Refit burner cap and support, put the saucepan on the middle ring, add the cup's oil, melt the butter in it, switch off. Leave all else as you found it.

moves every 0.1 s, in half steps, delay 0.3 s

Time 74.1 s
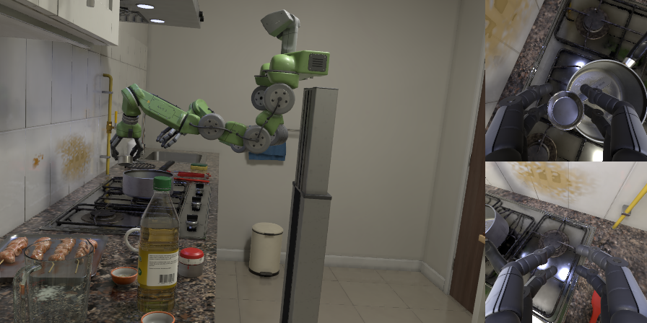C508 R406560776438571467453500588030t519477646i518523647m482523647r482477647e504550762 L387563671481591535590503543042t518529646i518471647m482467647r482533647e474526650

L451508494515468514500
L451510494515468514500
L451510494515468514500
L451512494515468514500e496526502
Re494504501 L451524494513468513500e495530504
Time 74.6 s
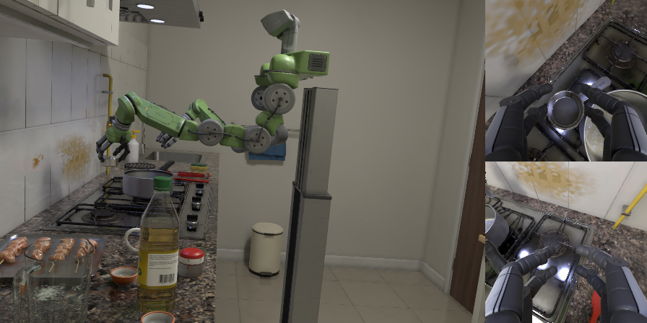C508 R406560776438571467453500588030t519477646i518523647m482523647r482477647e504550762 L371566670457581539571503570042t518529646i518471647m482467647r482533647e473533647

L457540496511472512500
L471552498508482510500
L487566498504490505500
L497572501
L503572502
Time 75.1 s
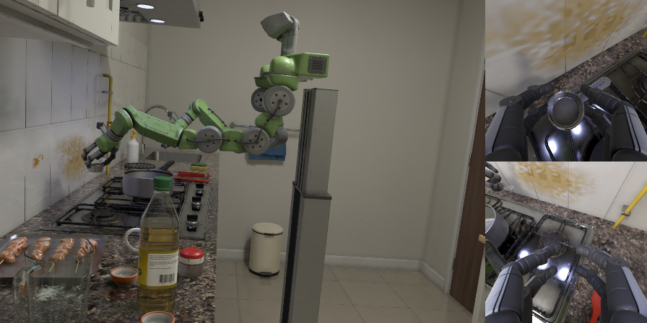C508 R406560776438571467453500588030t519477646i518523647m482523647r482477647e504551762 L358574668440572535551500586042t518529646i518471647m482467647r482533647e472540648

L504562501
L504550498
L503528499
hold
hold
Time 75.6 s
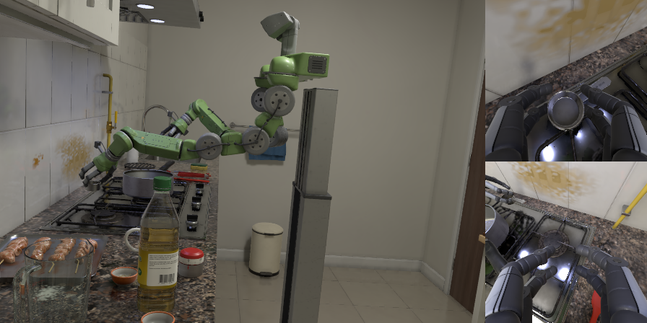C508 R406560776438571467453500588030t519477646i518523647m482523647r482477647e504551762 L357592668439571535549500587042t518529646i518471647m482467647r482533647e473545648

hold
hold
hold
L503510499
L503520499
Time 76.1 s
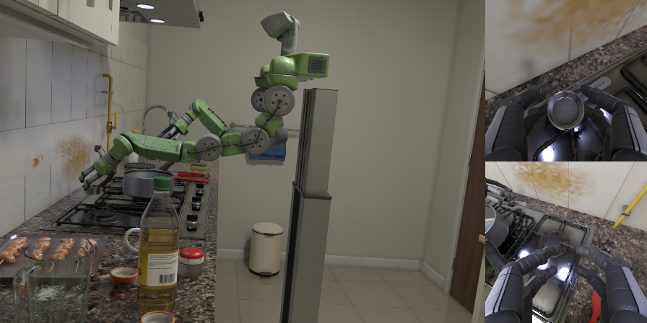C508 R406560776438571467453500588030t519477646i518523647m482523647r482477647e504551762 L357593668439571534549500587042t518529646i518471647m482467647r482533647e473546648

L503520499
L501514498
L503512499
L503510499t500504500i500496500m500537486r500463486
L506508499t500510500i500490500m500532488r500469488
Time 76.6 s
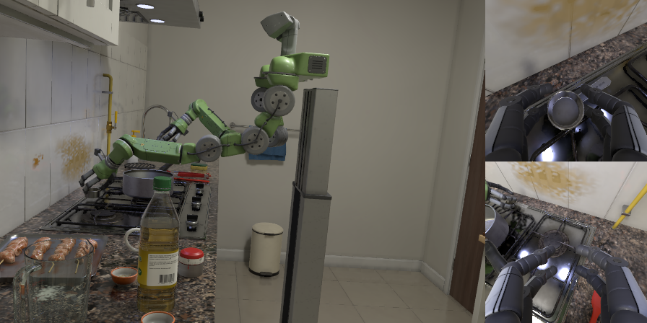C508 R406560776438571467453500588030t519477646i518523647m482523647r482477647e504551762 L357597668439571534549500587042t518529646i518471647m482467647r482533647e473547648

L506506499500500500500t500512500i500487500m500528490r500473490
Lt500509500m500526491r500475491
L507504497m500525491r500477492
Li500498500m500524492r500479493
Lm500523493r500481494
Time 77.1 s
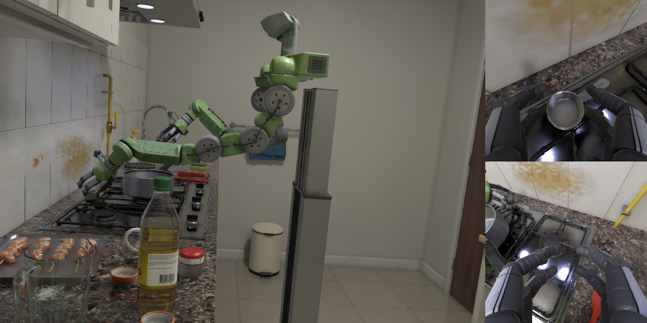C508 R406560776438571467453500588030t519477646i518523647m482523647r482477647e504551762 L356599669438571534549500587065t518540646i518460647m482466646r482532646e472547648

Lm500522494r500482495
Lm500520495r500484496
Lm500519496r500485497
Lm500517496r500487498
Lm500516497r500489498
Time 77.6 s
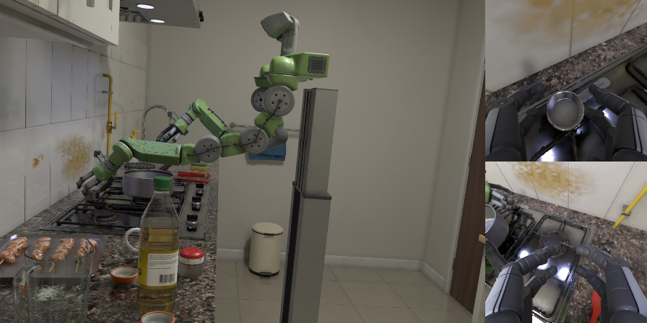C508 R406560776438571467453500588030t519477646i518523647m482523647r482477647e504551762 L356598668438571534549500587068t518542646i518458647m482466645r482533645e472547648

Lm500514497r500490498
Lm500513498r500492499
Lm500511498r500493499
Lm500510499r500495500
Lm500509499r500496500
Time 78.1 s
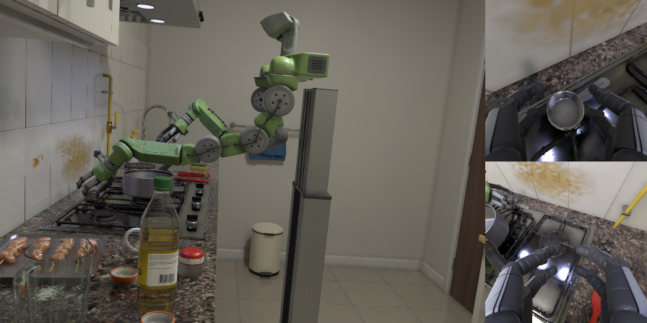C508 R406560776438571467453500588030t519477646i518523647m482523647r482477647e504551762 L356599668438571534549500587068t518542646i518458647m482466646r482533646e472547648

Lm500507499r500498500
Lm500506500r500499500
Lm500505500r500501500
Lm500503500r500502500
Lm500501500r500503500
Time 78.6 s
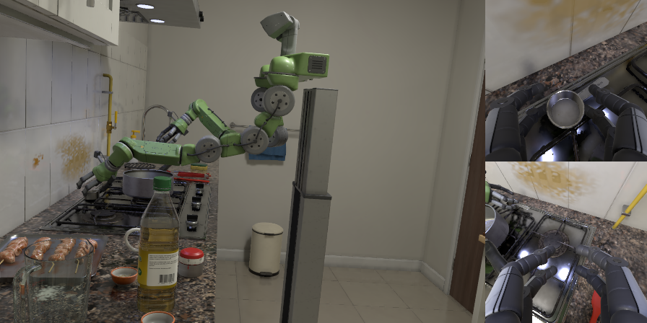C508 R406560776438571467453500588030t519477646i518523647m482523647r482477647e504551762 L357599668439571534549500587068t518542646i518458647m482465646r482534646e473547648

Lm500499500r500503500
Lm500498500r500504500
Lm500495500r500504500
Lm500494500
Lm500494500
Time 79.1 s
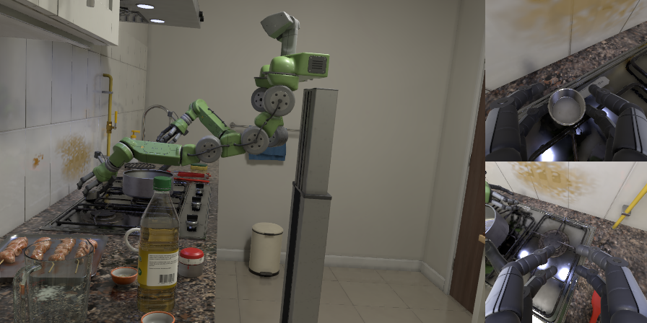C508 R406560776438571467453500588030t519477646i518523647m482523647r482477647e504551762 L357599668439571534549500587068t518542646i518458647m482466646r482538646e473547648

hold
hold
hold
hold
hold
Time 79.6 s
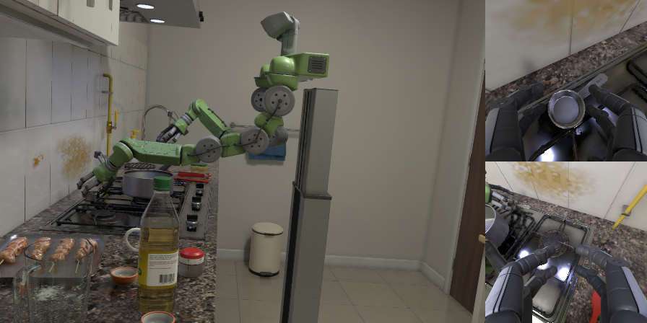C508 R406560776438571467453500588030t519477646i518523647m482523647r482477647e504551762 L357599668439571534549500587068t518542646i518458647m482459646r482541646e473547648

hold
L503478499
L503454499
L503440499
L503434499
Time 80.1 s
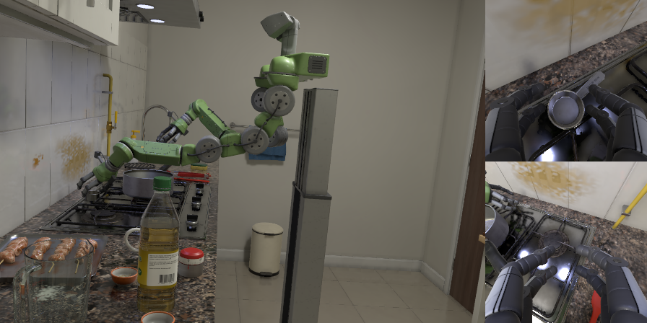C508 R406560776438571467453500588030t519477646i518523647m482523647r482477647e504551762 L357599668439571534549500587068t518542646i518458647m482458646r482541646e473547648

L504416498
L505402492500498500500
L515404474500494500500
L526416453500490500500
L538438431500484500500
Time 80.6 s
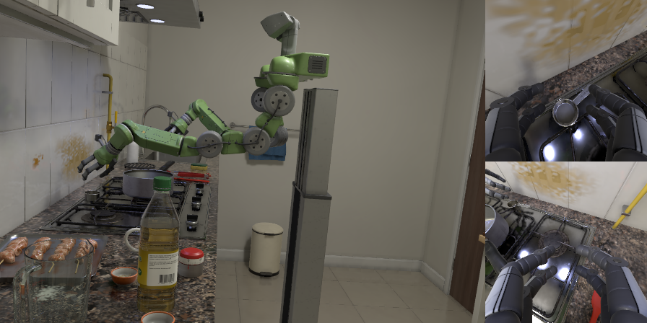C508 R406560776438571467453500588030t519477646i518523647m482523647r482477647e504551762 L357580668438571534549500587068t518542646i518458647m482458646r482541646e473543648

L545458417500480500500
L550470408501480498500
L549476406501480498500
L548478407500480500500
L550480408500478500500
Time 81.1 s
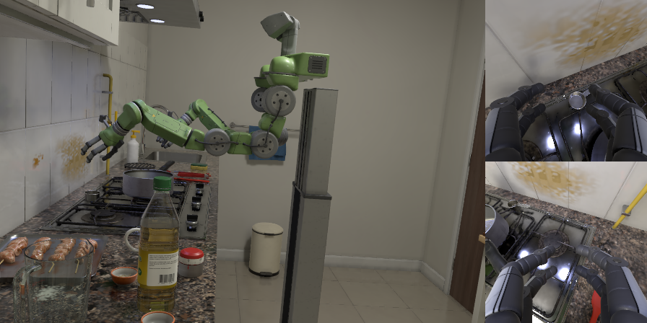C508 R406560776438571467453500588030t519477646i518523647m482523647r482477647e504551762 L367561649434571525535500594068t518542646i518458647m482458646r482541646e482540643

L552482410500478500500
L552484410500480500500
L555486409498480499500
L556490410499480497500
L558494411501482498500
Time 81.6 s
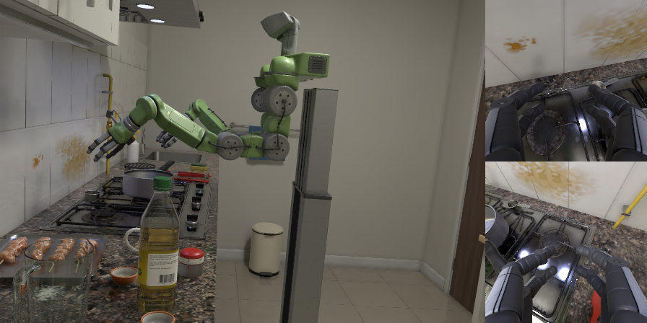C508 R406560776438571467453500588030t519477646i518523647m482523647r482477647e504551762 L380556624430570512516500599068t518542646i518458647m482458646r482541646e492542637

L558498411500482500500
L558502414498482499500
L562504416498484499500
L565504416500484500500
L559506421500484500500
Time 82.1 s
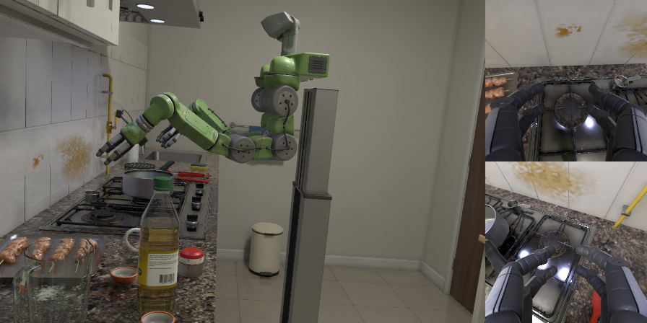C508 R406560776438571467453500588030t519477646i518523647m482523647r482477647e504551762 L394555602429571501501500600068t518542646i518458647m482458646r482541646e499543633

L536504452
L513500484
L503498499
hold
hold
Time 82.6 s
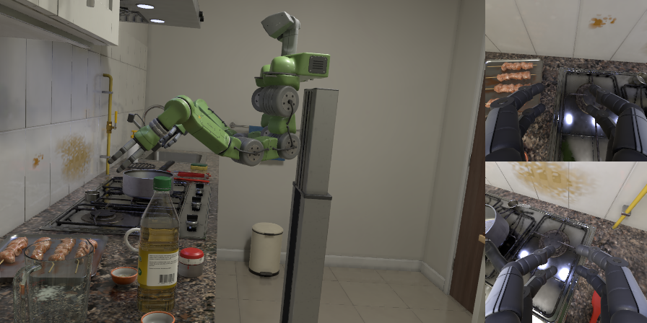C508 R406560775438571467453500588030t519477646i518523647m482523647r482477647e504551762 L407556584430571493489500599068t518542646i518458647m482458646r482541646e507545630

L527502465500492500500
L554504428500486500500
L566506414500484500500
L565506416500484500500
L563506417500484500500
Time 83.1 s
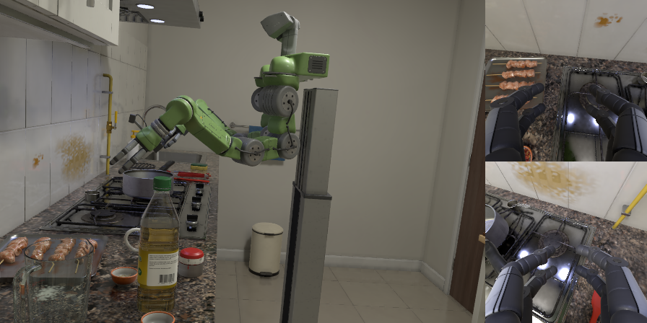C508 R406560776438571467453500588030t519477646i518523647m482523647r482477647e504551762 L412556576430571489484500599068t518542646i518458647m482458646r482541646e509545629

L563506417500484500500
L566508421498484499500
L569506423498484499500
L574504427500484500500
L579506430500484500500
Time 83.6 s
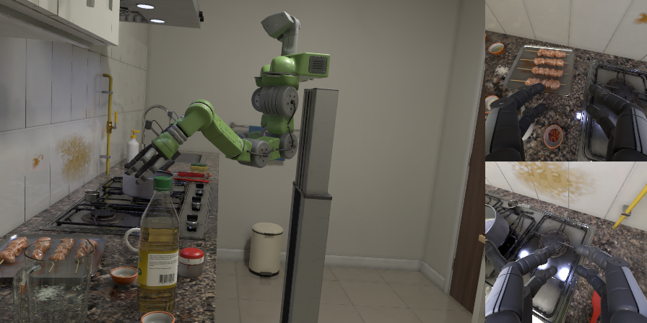C508 R406560776438571467453500588030t519477646i518523647m482523647r482477647e504551762 L429559553433571479470500595068t518542646i518458647m482458646r482541646e513545623

L583506435498484499500
L584506440498486499500
L588506445500486500500
L592506447500486500500
L594506451498486499500
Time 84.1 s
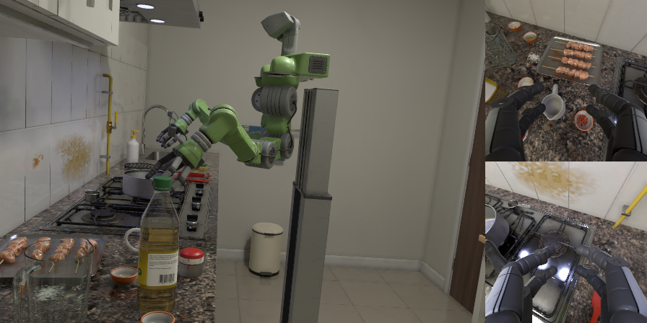C508 R406560775438571467453500588030t519477646i518523647m482523647r482477647e504551762 L451561534436571470457500590068t518542646i518458647m482458646r482541646e519545618

L594506454498488499500
L594506454500488500500
L593506453500486500500
L593506453498486499500
L594506454498488499500
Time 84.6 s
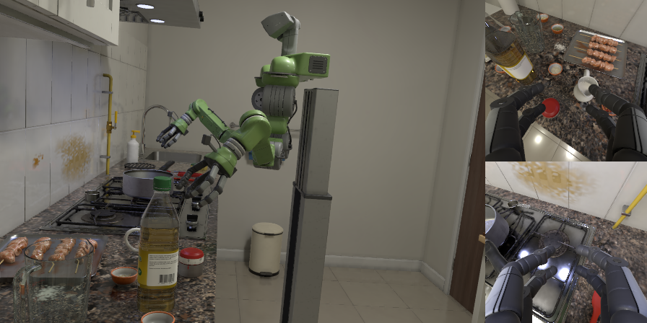C508 R406560775438571467453500588030t519477646i518523647m482523647r482477647e504551762 L476563519440571462446500584068t518542646i518458647m482458646r482541646e526544614

L593506453500488500500
L593506453500486500500
L588504457498486499500
L579504463498488499500
L557502475500492500500
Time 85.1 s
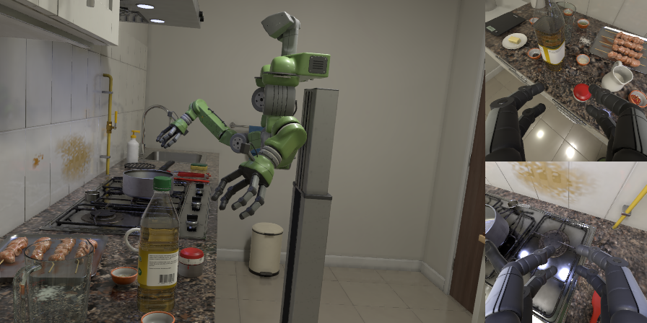C508 R406560775438571467453500588030t519477646i518523647m482523647r482477647e504551762 L499565507444571457438499578068t518542646i518458647m482458646r482541646e532543609

L536502485
L519500493498496499500
L506498499498498499500
hold
hold
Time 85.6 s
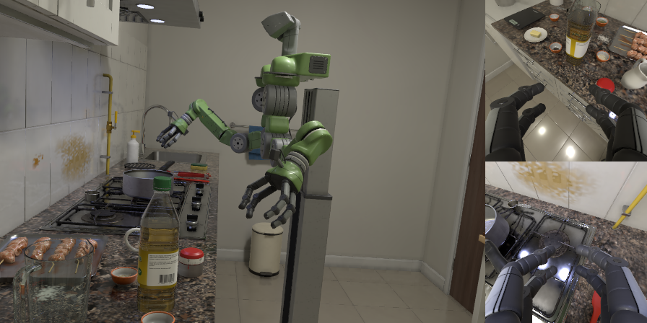C508 R406560775438571467453500588030t519477646i518523647m482523647r482477647e504551762 L515566499448571453432499574068t518542646i518458647m482458646r482541646e538541603

hold
hold
L502498504
L501498506
hold
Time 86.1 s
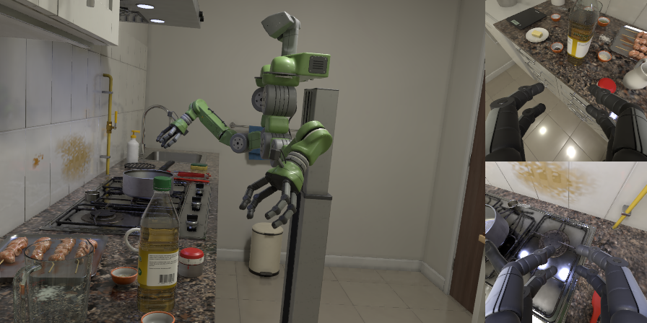C508 R406560775438571467453500588030t519477646i518523647m482523647r482477647e504551762 L515566499448571452432500573068t518542646i518458647m482458646r482541646e538541603

hold
hold
hold
hold
hold
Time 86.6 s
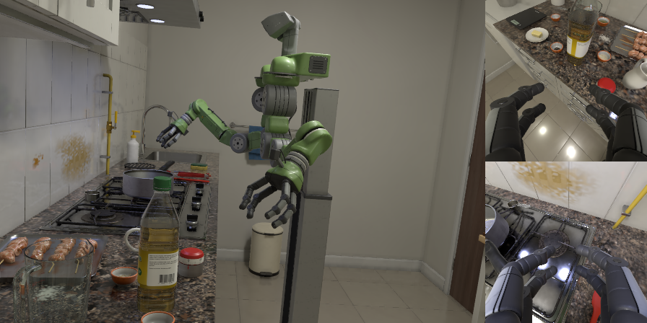C508 R406560775438571467453500588030t519477646i518523647m482523647r482477647e504551762 L515566499448571452432500573068t518542646i518458647m482458646r482541646e538541603

hold
hold
hold
hold
B499502499
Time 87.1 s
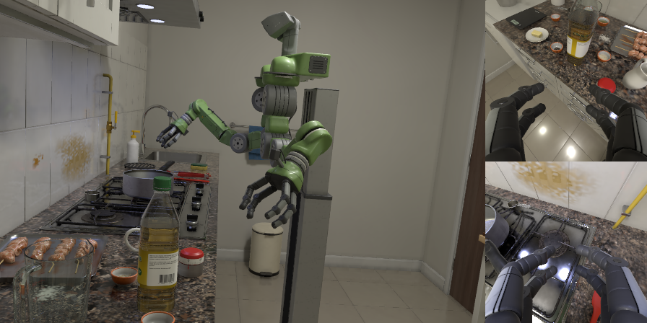C508 R406560775438571467453500588030t519477646i518523647m482523647r482477647e504551762 L515566499448571452432500573068t518542646i518458647m482458646r482541646e538541603

B498508497
B497517495
B496525493
B494532491
B493539489
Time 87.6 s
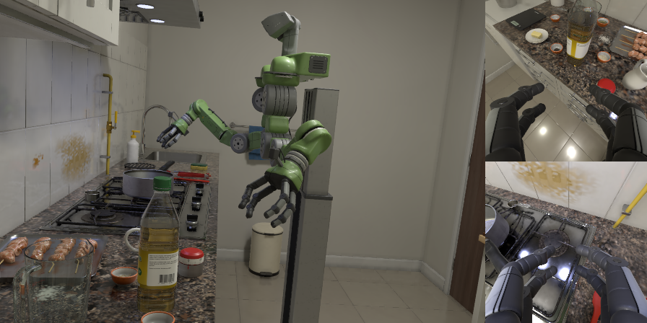C508 R407560775438571467454501589030t519477646i518523647m482523647r482477647e505551761 L514565498448571452432501574068t518542646i518458647m482458646r482541646e538541602

B492545487
B491550486
B490553485
B490556483
B490559482
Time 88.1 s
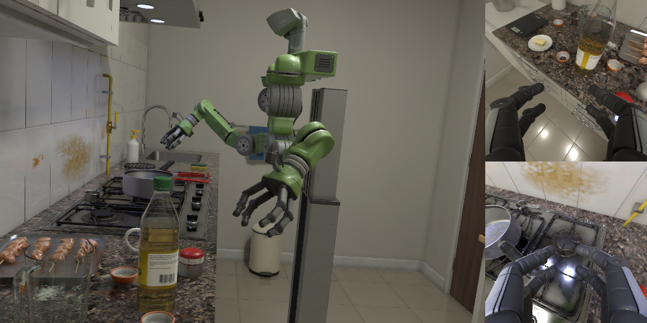C508 R416560758436571470458500591030t519477646i518523647m482523647r482477647e513551739 L510566476446571454436500577068t518542646i518458647m482458646r482541646e539541579

B490561482
B490561483
B490560483
B490558483
B490554484
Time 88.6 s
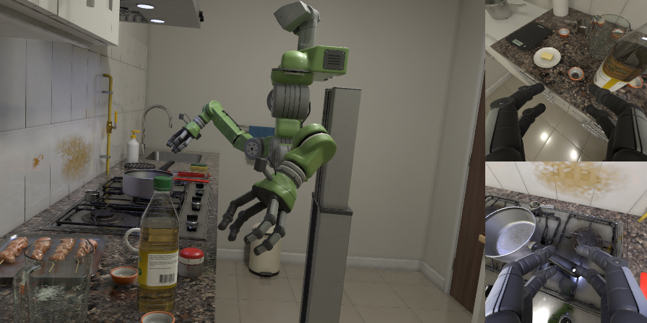C508 R427560734434571475464500593030t519477646i518523647m482523647r482477647e522551709 L502566447443571458441500581068t518542646i518458647m482458646r482541646e537541548

B491551485
B492546487
B493540488
B494533490
B495526492
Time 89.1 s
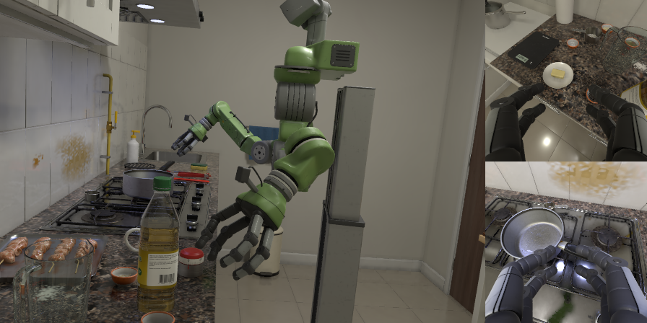C508 R435559712433571479470500595030t519477646i518523647m482523647r482477647e529551682 L493566421441571462446500584068t518542646i518458647m482458646r482541646e535541520

B496519495
B498511497
hold
hold
hold
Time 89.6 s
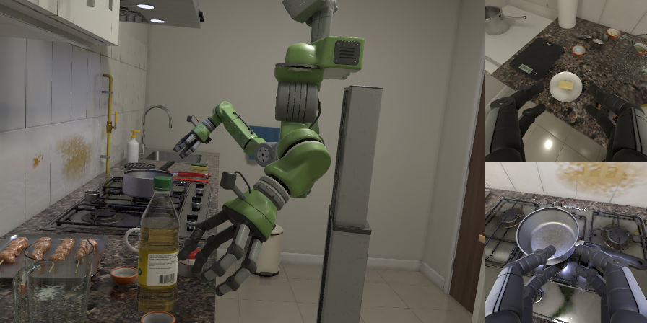C508 R438560702433571480472500596030t519477646i518523647m482523647r482477647e531551671 L489566410440571463448500585068t518542646i518458647m482458646r482541646e533541509

hold
hold
hold
hold
hold
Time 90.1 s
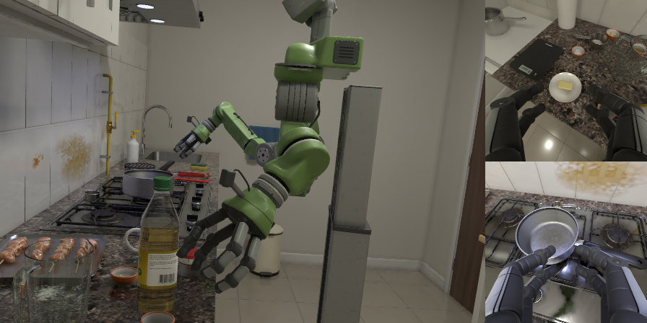C508 R438560703433571480472500596030t519477646i518523647m482523647r482477647e531551670 L488566411440571463448500586068t518542646i518458647m482458646r482541646e533541507

hold
hold
hold
hold
hold
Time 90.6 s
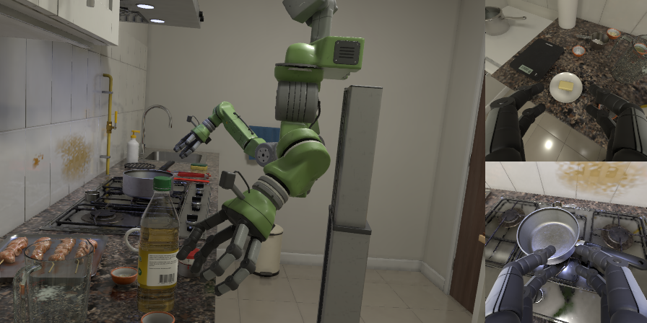C508 R438560703433571480472500596030t519477646i518523647m482523647r482477647e531551670 L488566410440571463448500586068t518542646i518458647m482458646r482541646e533541507

hold
hold
hold
hold
hold
